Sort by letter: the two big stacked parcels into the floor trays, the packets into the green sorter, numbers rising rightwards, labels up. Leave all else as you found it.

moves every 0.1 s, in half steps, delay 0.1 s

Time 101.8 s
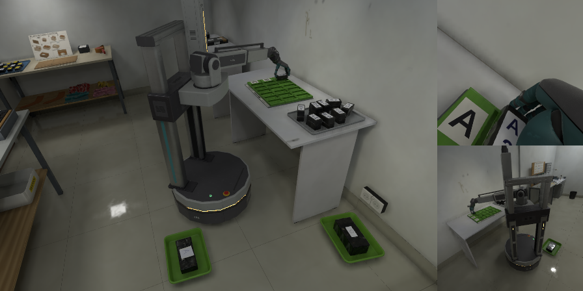C534 R618697773500600501596500527086t516496622i522598621m504598623r487597620l472593603e575643744

hold
R501498498500502500500
R503500499
R506502500
R506506500
R504508499
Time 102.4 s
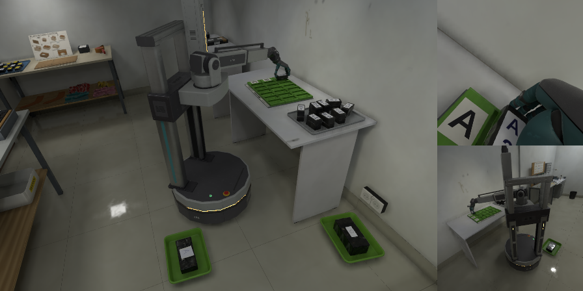C534 R618697773500600500596500526086t516496622i522598621m504598623r487597619l472593603e576644744

R503510497
R501510496
R501510498
R501510498t499513501r500497501
R501510498
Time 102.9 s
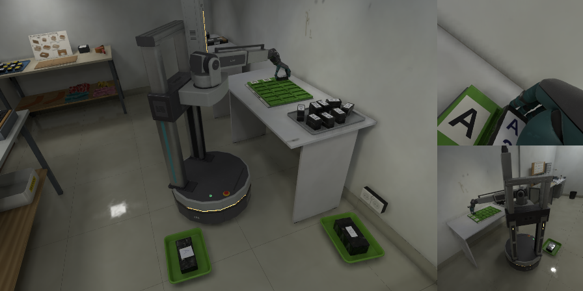C534 R619700773500600500596500526086t516496622i522598621m504598623r487597619l472593603e576647744

R501510498
R501510498m501497501r500499500
R501510498
R501510498
R501508498
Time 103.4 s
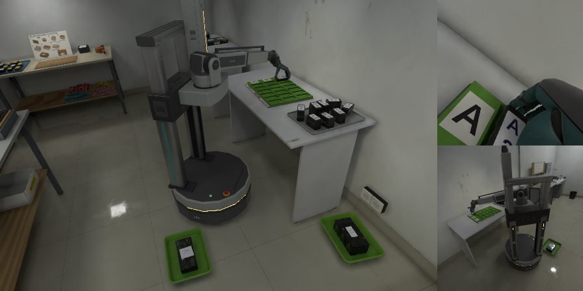C534 R619703773500600500596500526086t515496622i522598621m504598623r487598620l472593603e576649744

R501508498
R501498498
hold
Ri499495501r501497500
hold
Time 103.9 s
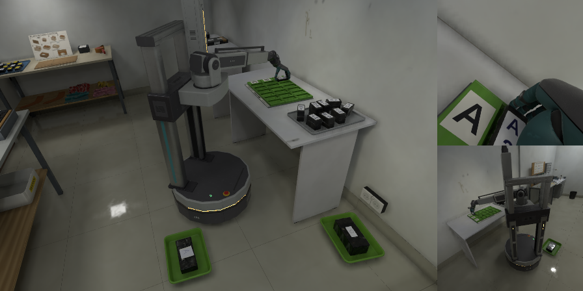C534 R619704773500600500596500526087t515496622i522598621m504598623r487598620l472593603e576650744

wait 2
Rt500508501i500496501m500498500
R503500497t500502500i500499500m500499500r500499500
Rt500499500i500501500m500501500r500501500
R501500498l500501500
Rt500499500i500501500m500502500r500502500l500501499
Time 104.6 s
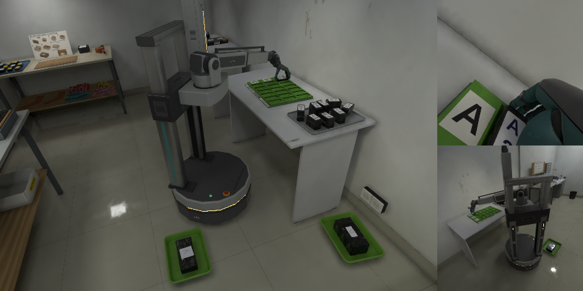C534 R619704773500600500596500526088t515495622i521599620m504598623r488598619l472593603e576650744

Rt500499500i500501500m500502500l500502499
R501494498m500503500r500502500
R501480496t500498500i500501500r500501500
R507464486t500499500r500501500
R518456462500502500500r500503500l500503498
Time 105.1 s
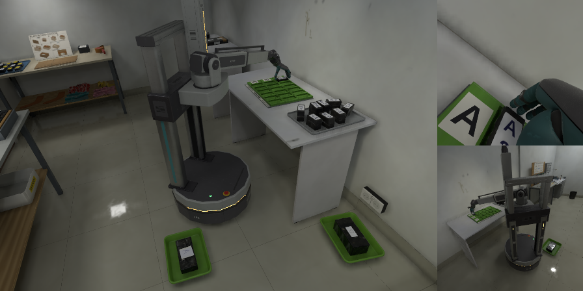C534 R619701773500600500596500526092t515493622i522601620m504601623r487600619l472595602e576648744

R530458434500504500500r500502500l500505498
R544464405500506500500m500501500
R551470386500508500500
R554476377500508500500
R555482375500508500500
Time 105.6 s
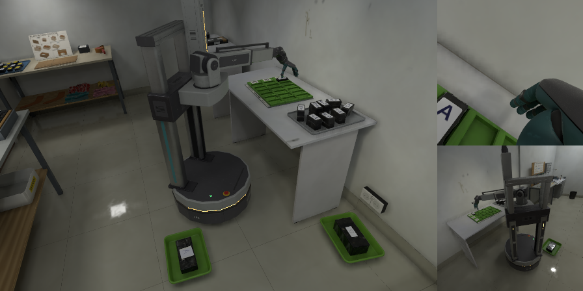C534 R629692750500600501598499522093t515493622i522601620m504602623r487602619l472599600e582639727

R557486376498510499500
R557488376498512499500
R557490376499512502500
R555492375499510502500
R555494373498510499500
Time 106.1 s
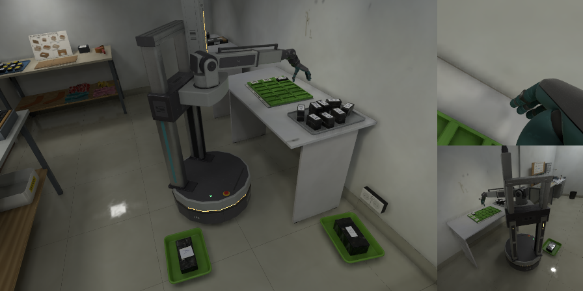C534 R644688717500600501599500512093t515493622i522601620m504602623r487602619l472599600e594636701

R555494373498512499500
R557494376500512500500
R557494376500510500500
R555494375498510499500
R555494373498510499500
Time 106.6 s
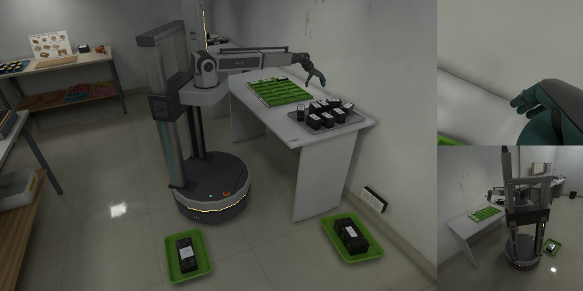C534 R658687683499600500600501503093t515493622i522601620m504602623r487602619l472599600e606635674

R555494375498510499500
R554496377498510499500
R551498385500508500500
R544500399501506498500
R532504428499506497500
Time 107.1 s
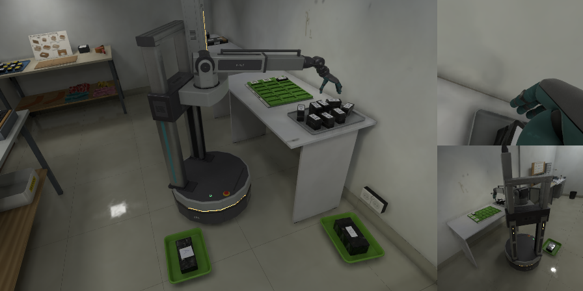C534 R672686651499600500600501494093t515493622i522601620m504602623r487602619l472599600e619634649

R518508455
R509506480
R502502494500500500500
hold
hold
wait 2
